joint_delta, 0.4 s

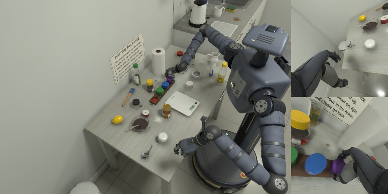R joints 87 79 -124 117 29 -72 123, 424 -463 801, 5 -2 -100, 50 -86 4, 49, tips 15 14 124, 24 77 126, 6 79 125, -11 43 56, -22 42 51. L joints 29 66 -27 132 51 -80 44, 460 280 952, 0 0 -100, -100 9 0, 70, tips 15 -4 124, 24 -89 125, 6 -89 126, -10 -40 66, -21 -39 60. Torso joints 678. Base. Camera 644 791 1957, 0 -68 -73, -99 8 -7

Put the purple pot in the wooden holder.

R499499499499499501501502t500499500i500502500m500502500r500500500l500500500 L501499500500500499500501t500500500i500499500m500500500r500500499l500500500 B500500500
